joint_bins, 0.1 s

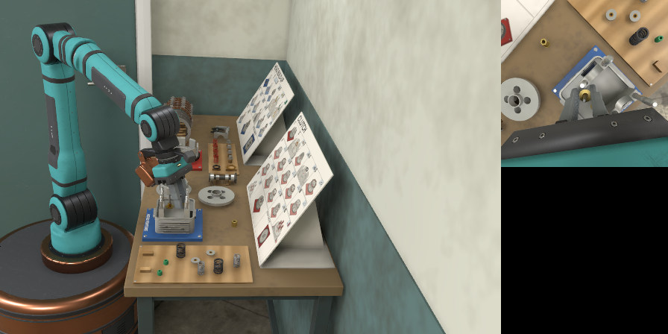R joints 57 -6 112 6 56 161, 400 -486 65, 24 -22 -95, -64 -76 1, 21. Camera 265 -1710 776, 23 87 -44, 97 -22 7

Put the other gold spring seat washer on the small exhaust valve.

128 128 128 128 128 128 42
